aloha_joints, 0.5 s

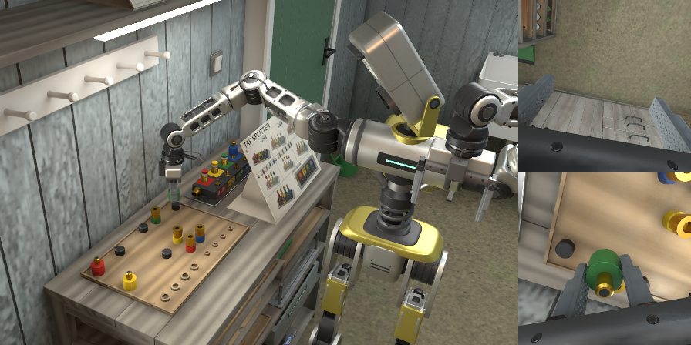R joints 73 117 -101 86 101 -64 21, 138 -662 932, 0 0 -100, 83 56 0, 35. L joints 152 27 -121 88 -38 97 -131, 381 136 1311, 0 0 -100, 0 100 0, 110. Torso joints 477. Base. Camera 1304 152 1857, -79 -35 -51, -44 90 6
[2.654, 0.474, -2.105, 1.542, -0.661, 1.701, -2.279, 1.00, 1.269, 2.049, -1.769, 1.497, 1.759, -1.116, 0.369, 0.32, 0.477, 0.000, 0.000, 0.000]

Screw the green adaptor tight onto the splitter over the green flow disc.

[2.655, 0.473, -2.105, 1.541, -0.661, 1.702, -2.279, 1.00, 1.348, 2.333, -1.873, 1.503, 1.773, -1.126, -0.838, 0.24, 0.476, 0.000, 0.000, 0.000]
